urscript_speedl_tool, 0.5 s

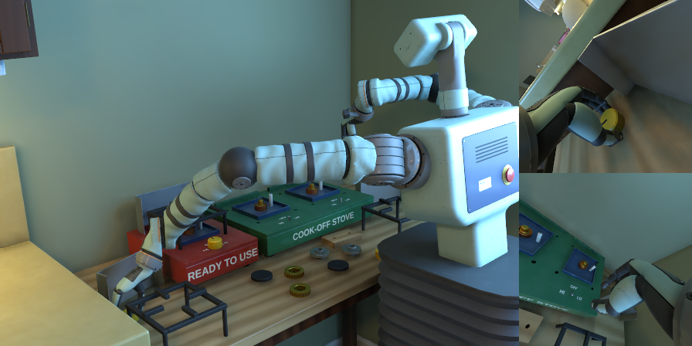R 255 451 1776, 0 100 0, -34 0 94, 13, tips 13 21 104, 13 58 105, 5 36 62. L -335 705 1271, -2 100 -2, 72 3 69, 39, tips 13 -13 104, 20 -64 105, 5 -65 105. Base. Camera 724, -1 28 96, 100 4 0

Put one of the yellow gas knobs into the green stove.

speedl(in_tool([0.000, 0.000, 0.000, 0.00, 0.00, 0.00]), a=5) # right
rq_move(212) # right
set_thumb([0.000, 0.000, 0.000]) # right
set_index([0.000, 0.000, 0.000]) # right
set_middle([0.000, 0.000, 0.000]) # right
speedl(in_tool([0.000, 0.000, 0.000, 0.00, 0.00, 0.00]), a=5) # left
rq_move(201) # left
set_thumb([0.003, -0.044, -0.012]) # left
set_index([-0.003, 0.022, -0.006]) # left
set_middle([0.000, 0.023, -0.007]) # left
set_base([0.000, 0.000, 0.000])
